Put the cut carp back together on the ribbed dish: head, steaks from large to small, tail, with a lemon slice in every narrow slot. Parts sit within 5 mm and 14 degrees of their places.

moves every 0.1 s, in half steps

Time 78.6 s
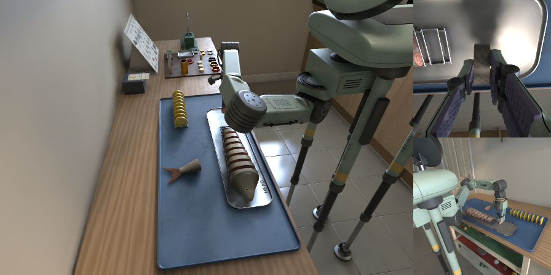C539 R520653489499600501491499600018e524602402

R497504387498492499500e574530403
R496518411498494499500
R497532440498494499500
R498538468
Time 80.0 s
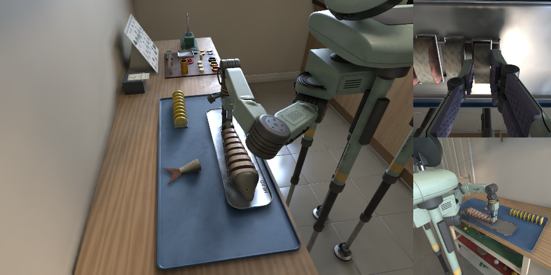C539 R519662472500600500487500599018e538611384

R500510500
R500510500
R500510500
R500508500
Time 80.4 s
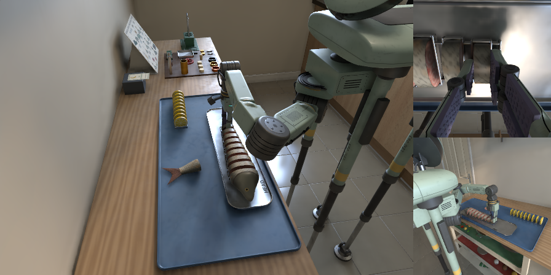C539 R519664472500600500487500599018e538612384

hold
hold
R500502500500500500510
R500502500500500500505
hold
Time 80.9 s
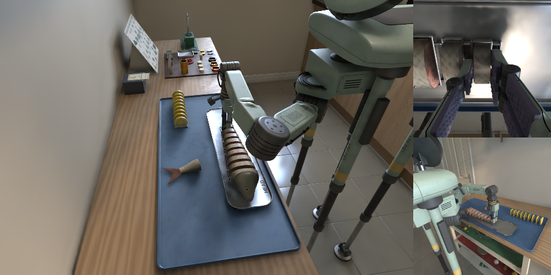C539 R519665472500600500487500599023e538612384

hold
hold
hold
R500486500
R499470497
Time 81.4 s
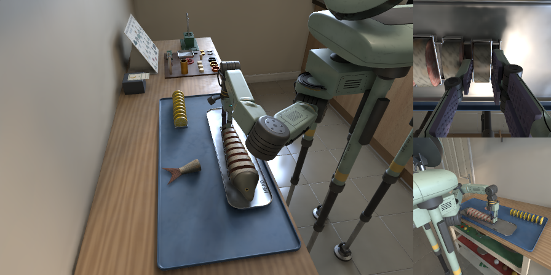C539 R519663472500600500487500599024e538612384

R491450488
R481440474500498500500
R460454447500494500500
R441476421500490500540e557486465
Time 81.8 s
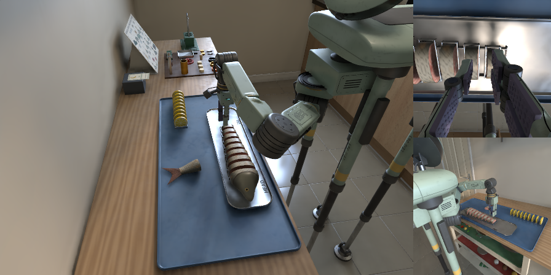C539 R514653465500600500484499599024e542608382

R427492401498488499540e561492462
R424494394498488499540e552500469
R423496393500488500540e544504475
R419498391499486502500e543482484
